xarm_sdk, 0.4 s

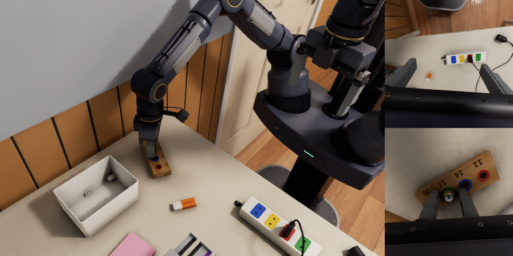R 596 -205 855, 0 0 -100, 64 77 0, 34. L 368 85 1150, 0 0 -100, 0 100 0, 110. Camera 875 304 1486, -47 -56 -69, -80 59 7
right.set_servo_cartesian([595.9, -205.0, 854.5, -179.9, 0.0, 140.2])
right.set_gripper_position(262)
left.set_servo_cartesian([367.6, 85.1, 1150.1, 180.0, -0.1, -180.0])
left.set_gripper_position(850)

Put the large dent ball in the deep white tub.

right.set_servo_cartesian([596.0, -205.0, 854.7, -180.0, 0.1, 140.2])
right.set_gripper_position(0)
left.set_servo_cartesian([367.5, 85.1, 1150.2, 180.0, -0.1, -180.0])
